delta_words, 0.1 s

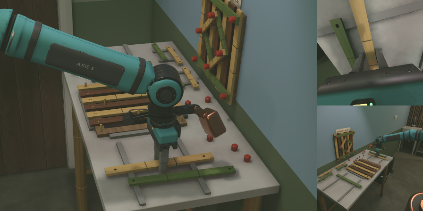R 38 832 1094, 0 100 0, -29 0 96, 33. Camera 853, 2 52 85, 100 -4 0

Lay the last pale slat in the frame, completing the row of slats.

R right 0 close 33
